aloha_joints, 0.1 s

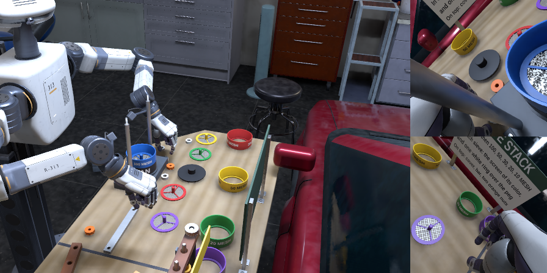R joints 86 80 -85 123 68 -60 39, 498 -318 158, 0 1 -100, 98 18 0, 11, tips 15 28 125, 15 66 125, 6 43 74, -10 40 66, -21 39 60. L joints 65 52 -85 129 35 -70 65, 458 126 45, 0 0 -100, -95 32 0, 22, tips 15 -21 124, 15 -72 125, 6 -44 74, -10 -41 66, -22 -39 59. Torso joints 682. Base. Camera 766 -1144 917, -10 84 -53, 99 14 3
[1.127, 0.909, -1.482, 2.258, 0.618, -1.225, 1.128, 0.23, 0.015, -0.021, 0.124, 0.015, -0.072, 0.125, 0.006, -0.044, 0.074, -0.010, -0.041, 0.066, -0.022, -0.039, 0.059, 1.497, 1.390, -1.487, 2.143, 1.185, -1.052, 0.673, 0.12, 0.015, 0.028, 0.125, 0.015, 0.066, 0.125, 0.006, 0.043, 0.074, -0.010, 0.040, 0.066, -0.021, 0.039, 0.060, 0.682, 0.000, 0.000, 0.000]

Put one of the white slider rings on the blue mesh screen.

[1.117, 0.888, -1.492, 2.259, 0.591, -1.242, 1.156, 0.22, 0.015, -0.021, 0.125, 0.015, -0.072, 0.125, 0.006, -0.044, 0.074, -0.010, -0.041, 0.066, -0.021, -0.039, 0.059, 1.479, 1.424, -1.489, 2.099, 1.225, -1.003, 0.569, 0.12, 0.015, 0.028, 0.125, 0.016, 0.066, 0.125, 0.006, 0.043, 0.075, -0.010, 0.040, 0.066, -0.021, 0.039, 0.059, 0.683, 0.000, 0.000, 0.000]
